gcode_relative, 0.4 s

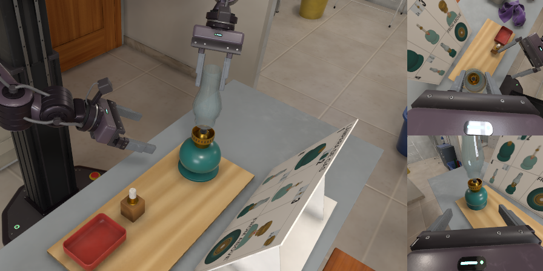R 435 -42 169, 43 75 -50, 87 -50 0, 110. L 520 86 291, 25 -43 -87, -87 -50 0, 44. Base. Camera 940 -553 784, -42 64 -65, 78 62 11

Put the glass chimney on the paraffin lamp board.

T1 G91 G1 X-0.3 Y0.5 Z0.1
T2 G91 G1 X27.7 Y-43.3 Z-1.4 A-0.1 B0.1 C0.0 S34.9
